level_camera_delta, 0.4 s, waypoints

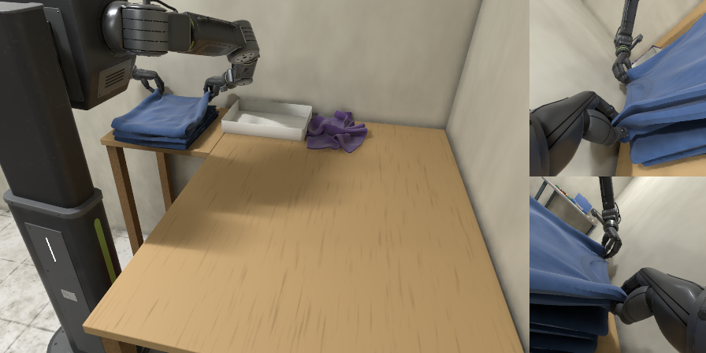R -213 544 1419, -33 91 24, -74 -40 54, 1, tips 13 38 101, 15 52 106, 3 51 106, -11 43 103, -24 45 91. L -423 543 1470, 40 91 4, -91 41 -9, 2, tips 14 -34 104, 18 -48 107, 3 -48 107, -11 -41 102, -24 -42 92. Base. Camera 612, 0 54 84, 100 0 0

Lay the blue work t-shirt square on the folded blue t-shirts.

R504499497500499499511t500489503i503499499m500499499r500508500l499508500 L495499500500500500511t498508500i499498497m500496498r501490500l501490499 B500500500
